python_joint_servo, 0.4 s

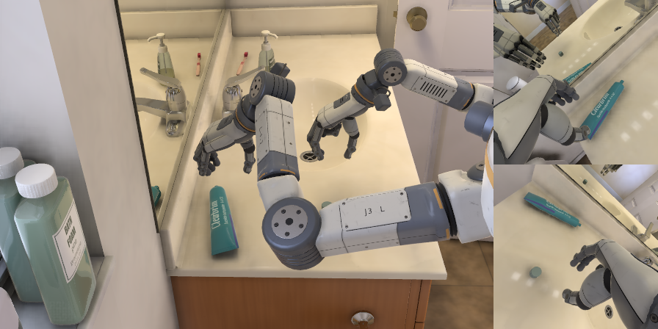R joints 55 20 -47 91 49 -79 8, 514 -11 124, -1 0 -100, 75 66 -1, 42, tips 15 19 124, 24 76 126, 6 75 125, -10 40 66, -21 39 59. L joints 66 46 -50 95 44 -90 66, 554 238 192, 6 -14 -99, -87 -48 1, 52, tips 15 -17 125, 21 -82 126, 4 -86 125, -12 -87 122, -28 -89 109. Torso joints 568. Camera -193 802 820, 65 -52 -56, -65 -76 -5
right.servo_j([0.957, 0.352, -0.816, 1.591, 0.856, -1.376, 0.136])
right.gripper.move(0.042)
right.move_thumb(0.015, 0.019, 0.124)
right.move_index(0.024, 0.076, 0.126)
right.move_middle(0.006, 0.075, 0.125)
right.move_ring(-0.010, 0.040, 0.066)
right.move_little(-0.021, 0.039, 0.059)
left.servo_j([1.152, 0.805, -0.872, 1.664, 0.766, -1.578, 1.149])
left.gripper.move(0.052)
left.move_thumb(0.015, -0.017, 0.125)
left.move_index(0.021, -0.082, 0.126)
left.move_middle(0.004, -0.086, 0.125)
left.move_ring(-0.012, -0.087, 0.122)
left.move_little(-0.028, -0.089, 0.109)
torso.move(0.568)

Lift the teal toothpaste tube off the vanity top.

right.servo_j([0.956, 0.299, -0.849, 1.432, 1.100, -1.302, -0.341])
right.gripper.move(0.044)
right.move_thumb(0.015, 0.017, 0.124)
right.move_index(0.024, 0.077, 0.126)
right.move_middle(0.006, 0.076, 0.126)
right.move_ring(-0.010, 0.041, 0.066)
right.move_little(-0.021, 0.039, 0.060)
left.servo_j([1.139, 0.500, -0.940, 1.234, 0.520, -1.454, 1.398])
left.gripper.move(0.064)
left.move_thumb(0.015, -0.007, 0.125)
left.move_index(0.021, -0.086, 0.126)
left.move_middle(0.004, -0.087, 0.125)
